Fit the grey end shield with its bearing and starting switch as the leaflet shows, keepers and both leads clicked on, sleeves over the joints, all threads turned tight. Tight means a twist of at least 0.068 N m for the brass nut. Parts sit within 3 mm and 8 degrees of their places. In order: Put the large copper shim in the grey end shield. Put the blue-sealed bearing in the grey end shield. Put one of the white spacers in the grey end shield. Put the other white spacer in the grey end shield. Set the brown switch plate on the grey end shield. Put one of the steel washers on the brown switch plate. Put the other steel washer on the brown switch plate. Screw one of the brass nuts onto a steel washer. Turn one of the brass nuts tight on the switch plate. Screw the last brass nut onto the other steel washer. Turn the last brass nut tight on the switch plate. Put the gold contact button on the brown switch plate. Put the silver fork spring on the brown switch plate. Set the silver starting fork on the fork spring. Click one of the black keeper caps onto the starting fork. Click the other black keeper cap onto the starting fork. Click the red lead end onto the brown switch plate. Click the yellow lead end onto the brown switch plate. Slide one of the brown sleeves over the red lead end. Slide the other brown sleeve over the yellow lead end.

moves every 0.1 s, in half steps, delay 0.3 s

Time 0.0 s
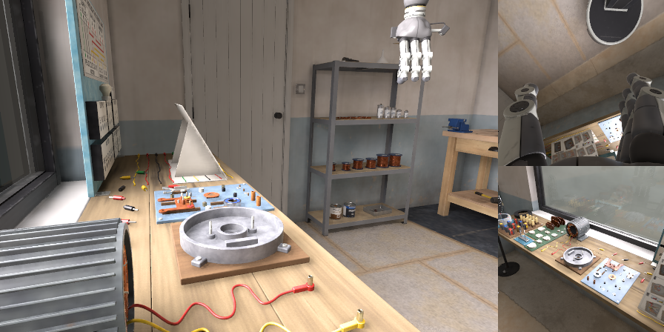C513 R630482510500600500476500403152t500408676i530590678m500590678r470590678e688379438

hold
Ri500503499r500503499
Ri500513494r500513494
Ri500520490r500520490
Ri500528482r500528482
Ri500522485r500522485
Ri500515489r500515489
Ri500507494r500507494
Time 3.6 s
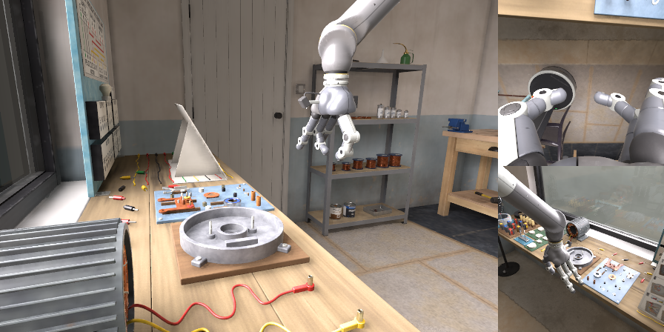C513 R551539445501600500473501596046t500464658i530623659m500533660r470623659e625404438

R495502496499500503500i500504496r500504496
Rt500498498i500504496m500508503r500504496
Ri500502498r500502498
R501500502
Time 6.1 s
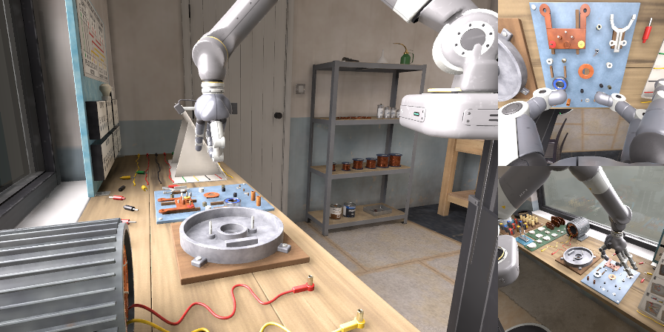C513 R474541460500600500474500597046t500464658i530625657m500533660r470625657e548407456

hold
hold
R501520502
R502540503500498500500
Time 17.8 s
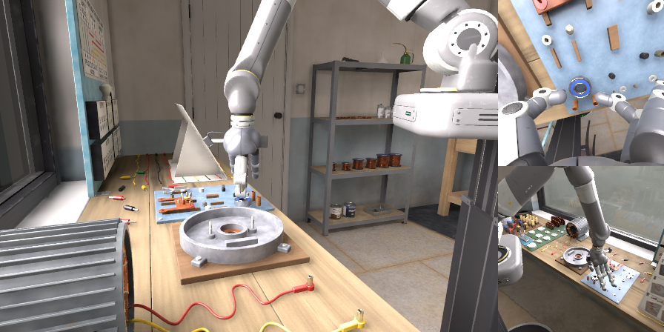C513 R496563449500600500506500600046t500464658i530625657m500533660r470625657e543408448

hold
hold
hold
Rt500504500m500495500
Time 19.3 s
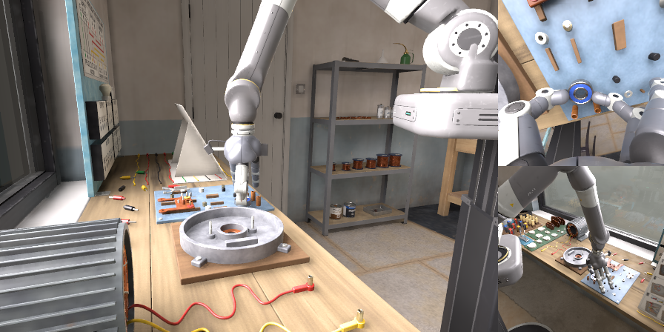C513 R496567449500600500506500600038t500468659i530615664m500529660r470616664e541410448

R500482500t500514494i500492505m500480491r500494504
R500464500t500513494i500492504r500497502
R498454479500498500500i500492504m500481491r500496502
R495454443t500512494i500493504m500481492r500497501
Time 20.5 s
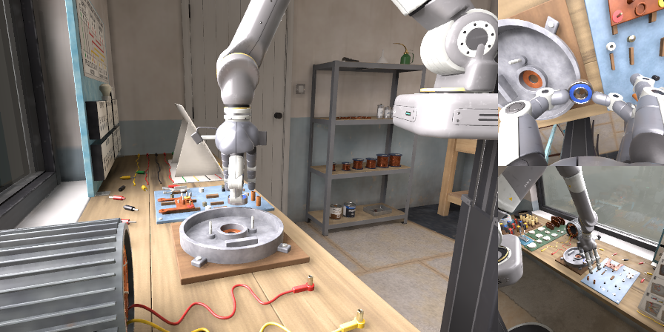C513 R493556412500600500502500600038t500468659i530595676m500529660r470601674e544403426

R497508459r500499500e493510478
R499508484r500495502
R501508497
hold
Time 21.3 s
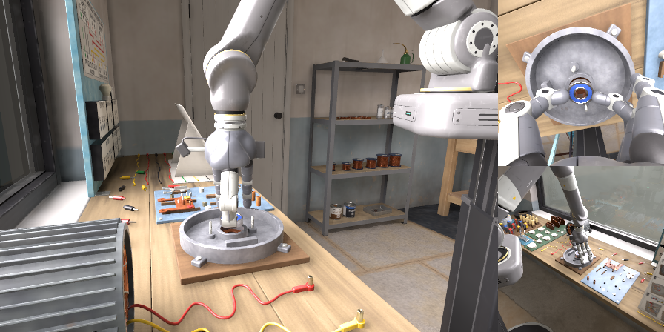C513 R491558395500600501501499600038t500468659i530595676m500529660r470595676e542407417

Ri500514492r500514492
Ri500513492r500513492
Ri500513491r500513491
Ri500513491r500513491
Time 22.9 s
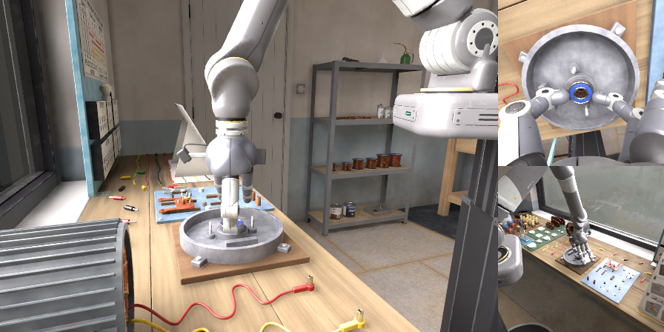C513 R492562395499600501500499600038t500468659i530625656m500529661r470621660e540409415

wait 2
Rt500506498m500491497r500503498
Rt500501500m500499500r500501500
Rt500498500m500502500
Rt500497500m500503500r500499501
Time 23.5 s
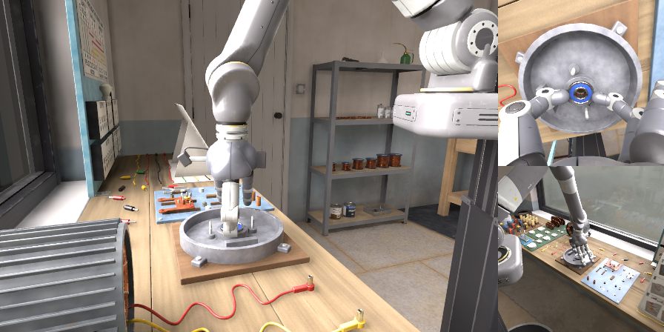C513 R492563395499600501500499600038t500468659i530625656m500529661r470621660e540409415

Rt500495500m500505500
Rt500497500m500503500r500502498
Rt500498499m500502499r500503497
Rt500500499m500500499r500503497
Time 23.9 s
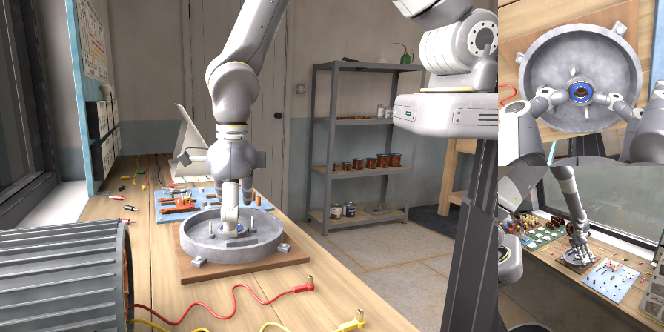C513 R492563395499600501500499600041t500467659i530625656m500531661r470621661e540409415

R500496500r500504496
R500488500
R500480500
R503476501r500503497
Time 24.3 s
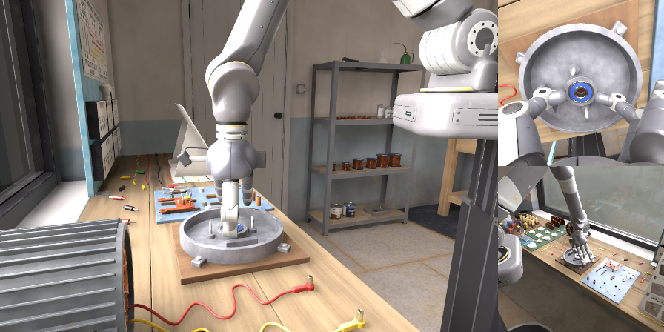C513 R492562395499600501500499600045t500465658i530625656m500533660r470620661e540409415

R501480502
hold
Rr500503497
hold
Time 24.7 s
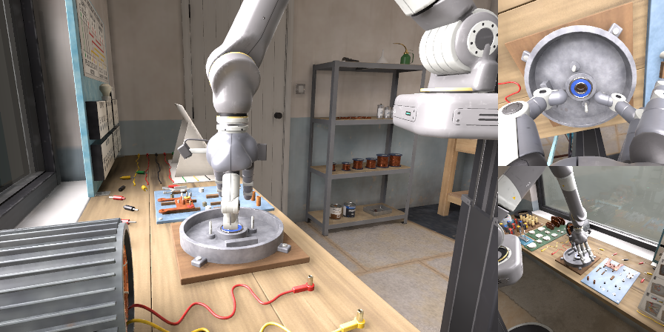C513 R492558395499600501500499600045t500465658i530625656m500533660r470619662e543406416

Rr500503497
R497500509t500506500m500492500r500507494
R490500524t500510500m500488500
R479502548t500513500m500488500
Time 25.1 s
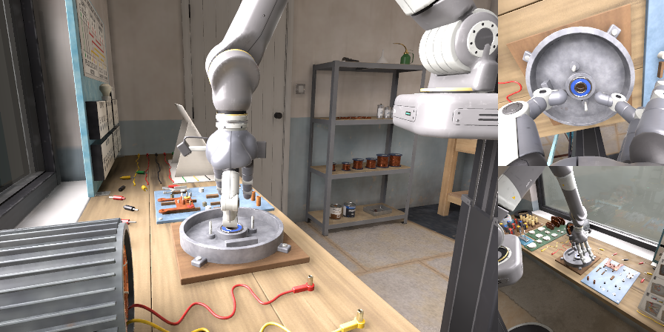C513 R492558395499600501500499600045t500465658i530625656m500533660r470618663e542406416

R470504570t500511500m500495500
R462504588499500498500t500508500m500495500
R456504599t500497499i500499501m500497498r500499500
R457504601t500501497i500496503m500488495r500497503e486520569
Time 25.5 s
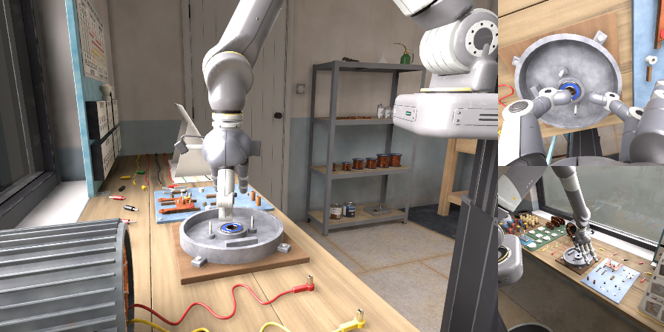C513 R487558405499600501500499600022t500476658i530625656m500521660r470624657e541407422

R459506597t500502500i500499500m500498500r500500499
R465506581500502500500t500504498i500499501m500494498r500498501
R475508560t500502501i500503498m500504503r500502498
R485510534500500500500t500501501m500503502
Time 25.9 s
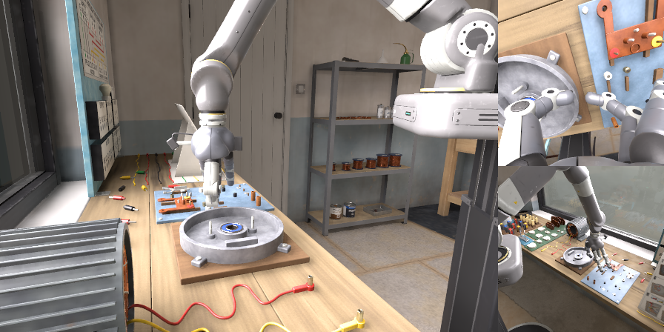C513 R477560429500600500500500600013t500478657i530622658m500515658r470623658e537412436

R494512513
R499508503
hold
hold
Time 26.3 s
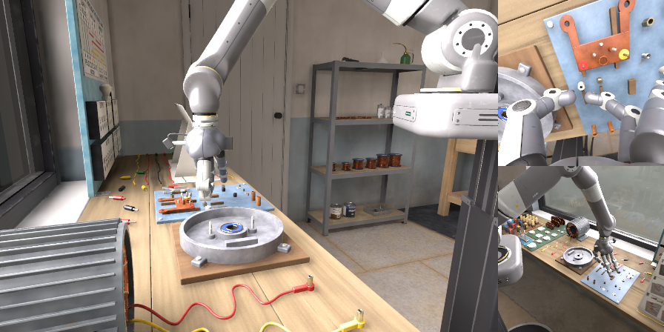C513 R474562436501600500500500600014t500480658i530624658m500517660r470625657e536415441

hold
R500512500
R500526500
R501528502
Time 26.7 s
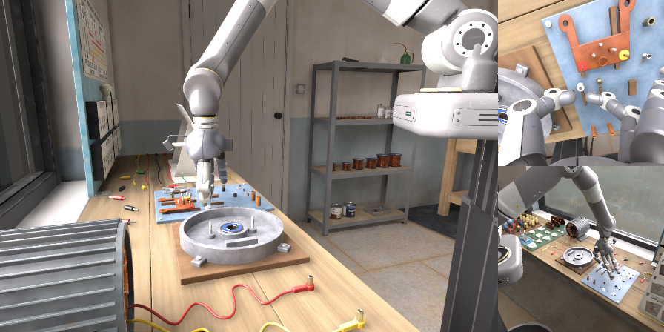C513 R474562436500600500500500600014t500480658i530624658m500517660r470625656e535415441

R499520503
R500510500
hold
hold
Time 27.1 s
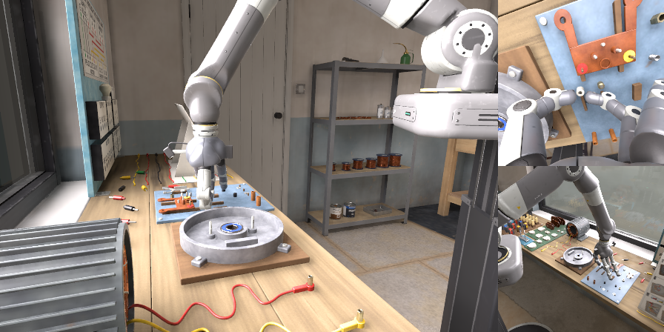C513 R474568436501600500501500600014t500480658i530624658m500517660r470625656e533419441

hold
Rt500506500m500495500
hold
Rm500495500
Rt500504500m500495500
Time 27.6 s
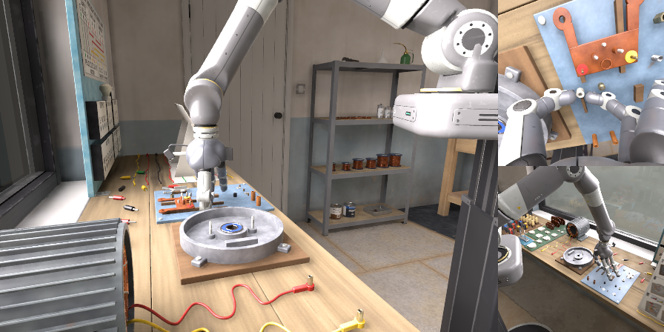C513 R474568436500600500500500600013t500481658i530624658m500517660r470625656e533419441

Rt500500499m500498499r500499501
Rt500501498i500498501m500495497r500495504
Rt500502497i500493506m500494496r500493506
Ri500490508r500492506
Rt500505498i500492506m500494497r500492506
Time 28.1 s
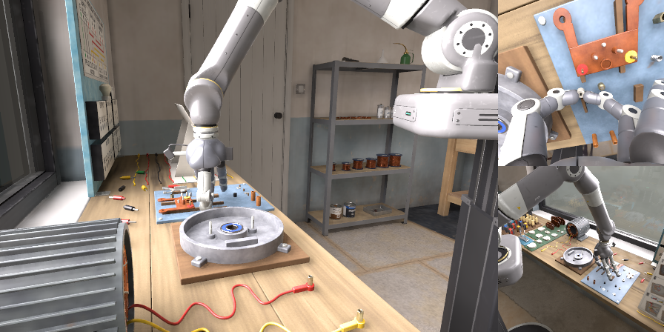C513 R474567436500600500500500600006t500484659i530624658m500514661r470624657e533419441

Ri500494504r500492506
R500498500i500497502r500492505
R500494500r500492505
R502482499500502500500i500501499r500492505
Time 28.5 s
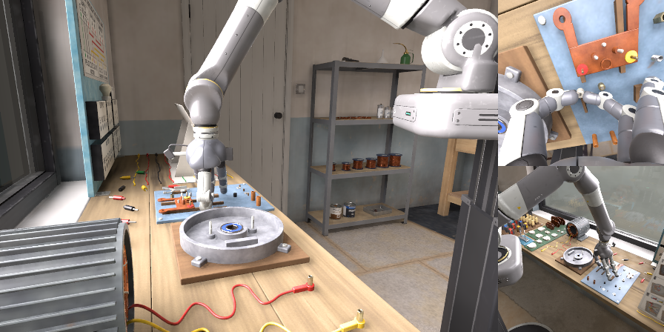C513 R474568436500600500500500600006t500484658i530609669m500513660r470614665e533419441

R503466498500504500500t500504497r500492505
R519458478500516500500r500492504
R543462445500532500500r500492504
R561470416500546500500r500493504
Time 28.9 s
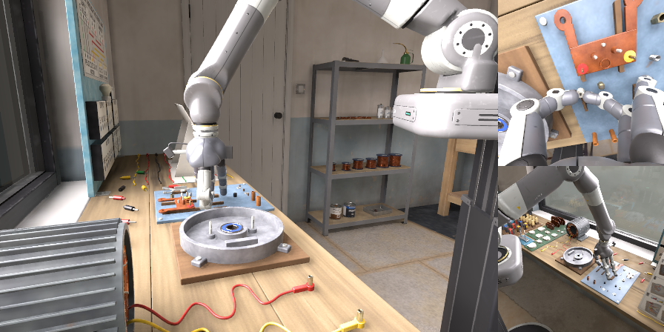C513 R474563436500600500502500600006t500484659i530604673m500513660r470605671e535416441

R571478404500558500500
R571484404501562497500e534464425
R569488408501558497500e534470429
R560490421500544500500
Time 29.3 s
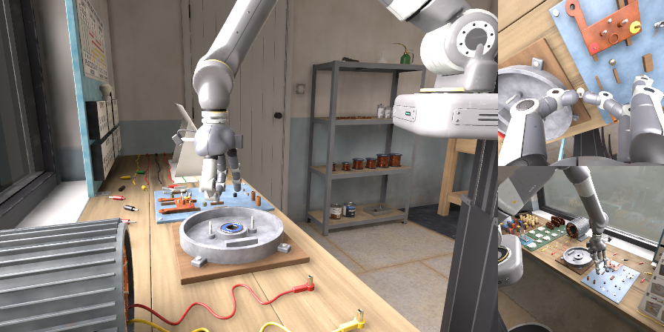C513 R487557419500600500535500594006t500484658i530602674m500513660r470596676e542406427

R545490438500528500500
R531494460499516498500
R517498479
R508500490
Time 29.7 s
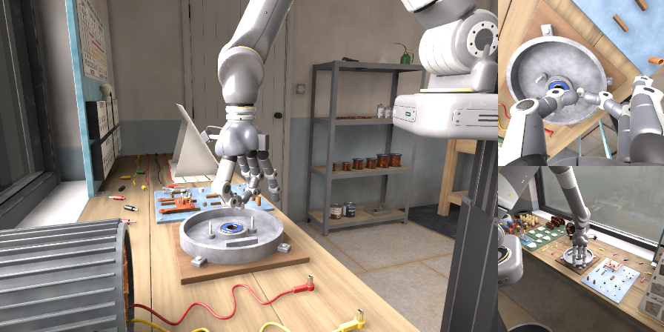C513 R499554403500600500563500577006t500484658i530602674m500513660r470595676e549400413

hold
hold
hold
hold
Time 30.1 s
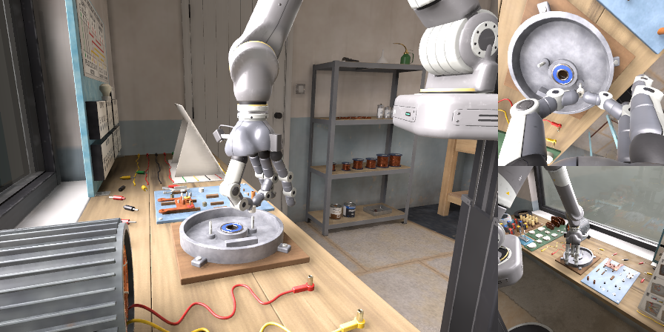C513 R502554399500600500567500574006t500484658i530602674m500513660r470595676e550399411

hold
R500506500
R500512500
R500514500501502502500
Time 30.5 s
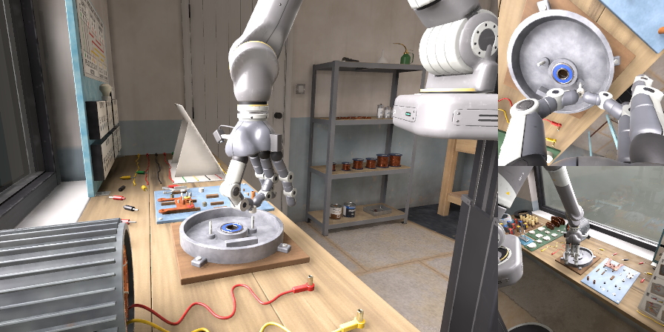C513 R502554399501600500567500574006t500484658i530602674m500513660r470595676e550399412

R500514500
R500514500501500502500
R500514500501500504500
R500516500
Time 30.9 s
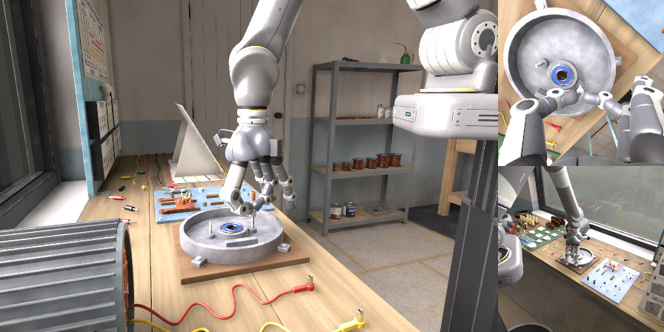C513 R502557399500600500567500574006t500484658i530602674m500513660r470595676e549401410

R501516502501500502500
R500514500501500502500
R500512500
hold
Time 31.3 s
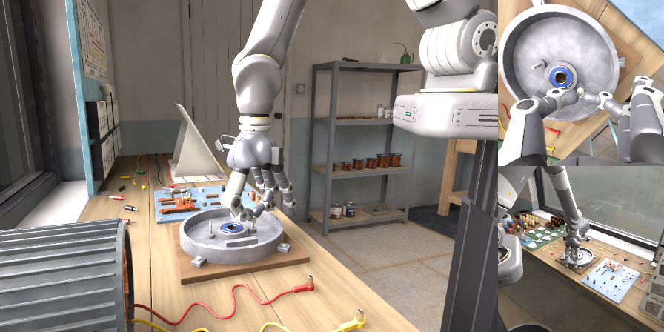C513 R502561399498600501567501574006t500484658i530602674m500513660r470595676e547403409

R500502500
hold
hold
Rt500503498i500504497m500495497
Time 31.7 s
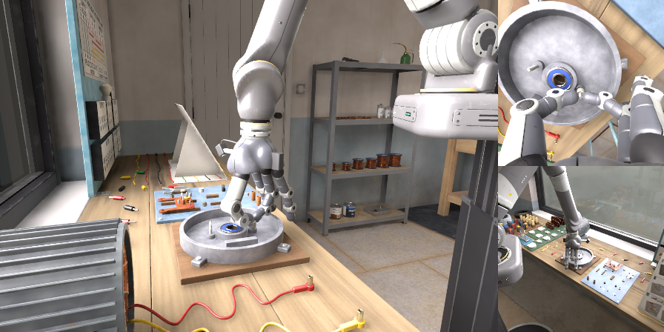C513 R502562399497600501568501574006t500484658i530602674m500513660r470595676e546404408

Rt500501499i500502499m500498499
Rt500499500i500501500m500501500
Rt500498500m500502500
Rt500496500m500504500
Ri500509494m500504500r500511494
Rt500498500i500513491r500517491
Ri500516489r500523486
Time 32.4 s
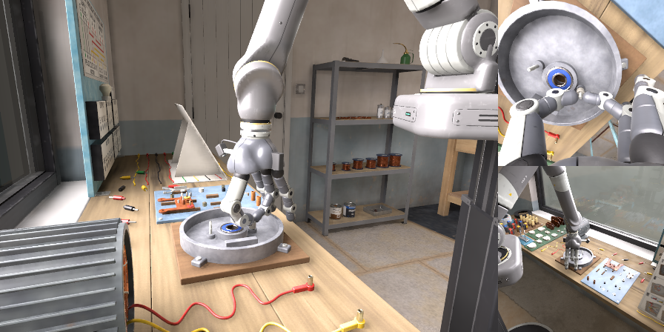C513 R502562399497600501567501574008t500483658i530602674m500514660r470595676e546404408

R500498500i500514489r500516489
R498482504500498500500i500510492r500510492
R493466514500494500500i500506495r500505496
R478470546500478500500i500503497r500508493
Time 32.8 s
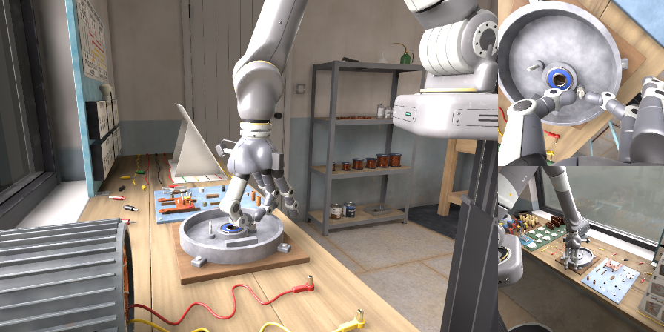C513 R502562399497600501567501574014t500480658i530616664m500518660r470615665e546404408

R461486582499460498500
R447496605499444498500i500501499r500505496
R445500612499432498500i500504496e474520609
R446502610501424497500e478526611
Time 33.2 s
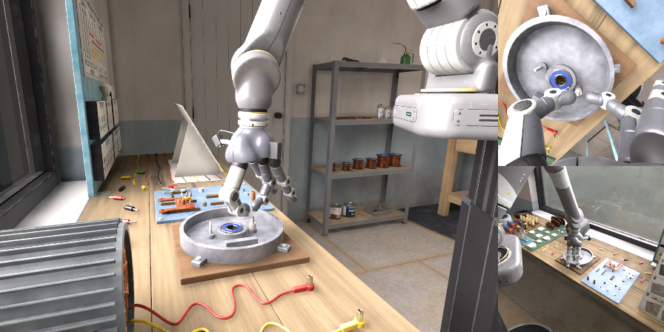C513 R499556406497600501558501582014t500480658i530623659m500518660r470622660e547401418

R447502608500420500500i500504496
R447502605500418500500i500504496
R449500604500418500500i500503497
R449500604502420499500
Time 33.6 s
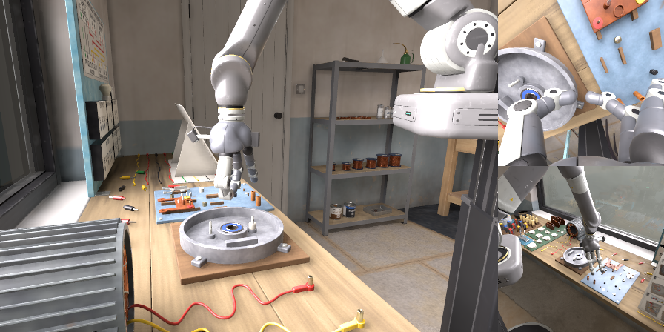C513 R485557433499600500499500600014t500480658i530622659m500518660r470625657e543407441

R447502605502424499500e496548584
R447502605500430500500i500503497e499554585
R449504604500438500500e497554572
R457512587500452500500
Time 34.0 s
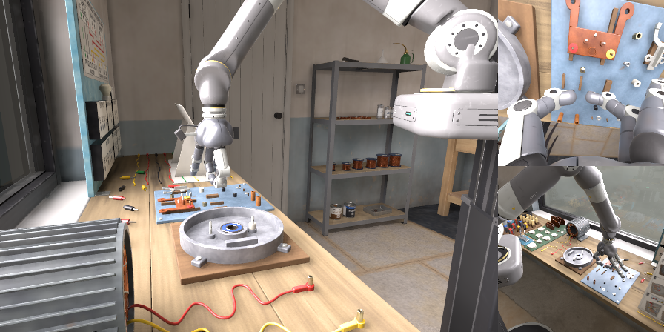C513 R475557453500600500447500585014t500480658i530621660m500518660r470625657e541416461

R471522558501468502500i500503497
R484524530501482502500
R493516512
R500510500503498501500i500503497
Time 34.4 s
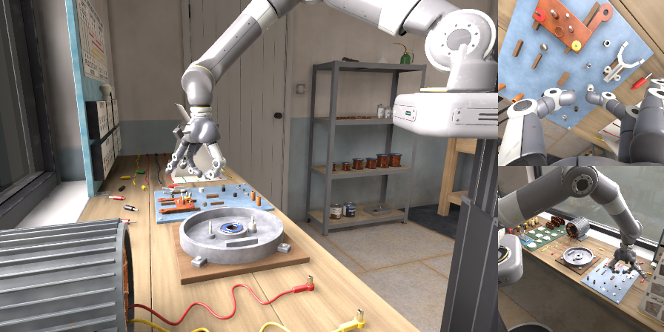C513 R464560475501600499415501553014t500480658i530620661m500518660r470625657e540427473

hold
Ri500503497
Ri500503497
Ri500506494
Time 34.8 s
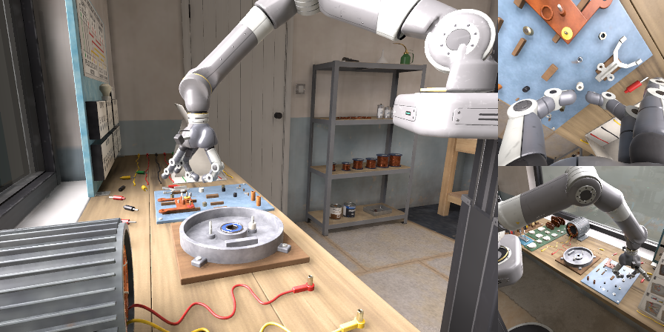C513 R464562476501600500413500550014t500480658i530619662m500518660r470625657e539430473

R500508500
R500520500
R500526500
R500522500
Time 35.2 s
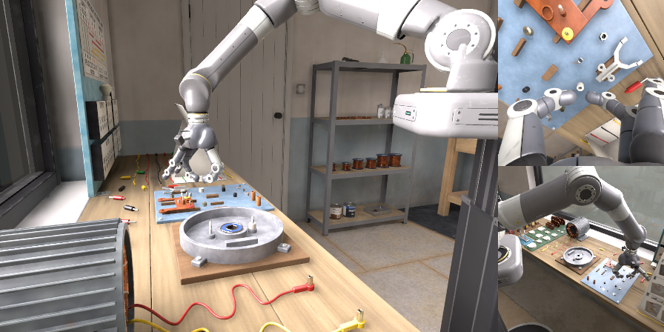C513 R464563476500600501414500550014t500480658i530618663m500518660r470625657e539430473

R500514500
hold
hold
Rt500501500m500499500
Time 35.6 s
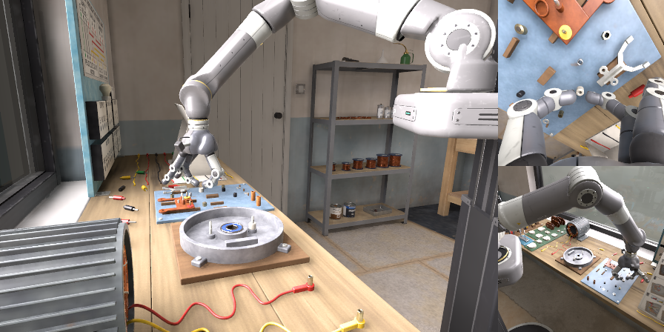C513 R464567476501600500414500550014t500480658i530619662m500518660r470625657e537433473

Rt500505500m500495500
hold
Rt500505500m500494500
Rt500504500m500494500
Rt500500499m500498499
